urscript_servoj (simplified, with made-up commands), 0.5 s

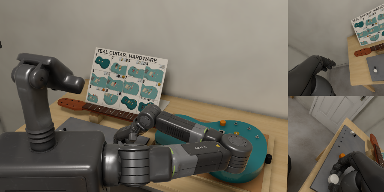R joints 61 69 -59 135 83 -60 -5, 344 -165 40, 0 0 -100, 41 91 0, 17, tips 15 29 124, 24 61 125, 6 62 125, -10 41 56, -22 41 51. L joints 138 51 -68 94 96 -115 46, 389 269 460, 1 -1 -100, -100 0 -1, 96, tips 15 12 123, 21 -106 124, 4 -106 125, -13 -107 122, -28 -104 102. Torso joints 227. Base. Camera -529 -263 817, 86 2 -51, 1 -100 -2
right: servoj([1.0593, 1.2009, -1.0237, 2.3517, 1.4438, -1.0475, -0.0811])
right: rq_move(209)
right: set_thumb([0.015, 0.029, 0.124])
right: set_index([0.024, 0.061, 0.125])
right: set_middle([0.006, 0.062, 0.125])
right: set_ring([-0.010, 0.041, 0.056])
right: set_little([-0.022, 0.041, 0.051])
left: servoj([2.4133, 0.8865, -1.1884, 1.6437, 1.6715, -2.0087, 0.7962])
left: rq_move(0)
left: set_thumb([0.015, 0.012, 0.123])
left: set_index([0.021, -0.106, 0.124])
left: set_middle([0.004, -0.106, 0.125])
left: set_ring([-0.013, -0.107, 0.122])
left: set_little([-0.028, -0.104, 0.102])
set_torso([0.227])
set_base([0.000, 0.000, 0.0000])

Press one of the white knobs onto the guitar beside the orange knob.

right: servoj([1.1992, 1.2475, -0.9775, 2.3580, 1.5769, -1.1227, -0.0222])
right: rq_move(249)
right: set_thumb([0.016, 0.044, 0.120])
right: set_index([0.022, 0.054, 0.124])
right: set_middle([0.006, 0.057, 0.123])
right: set_ring([-0.010, 0.043, 0.055])
right: set_little([-0.021, 0.042, 0.051])
left: servoj([2.4167, 0.8844, -1.1875, 1.6407, 1.6719, -2.0113, 0.7957])
set_torso([0.226])
set_base([0.000, 0.000, 0.0001])
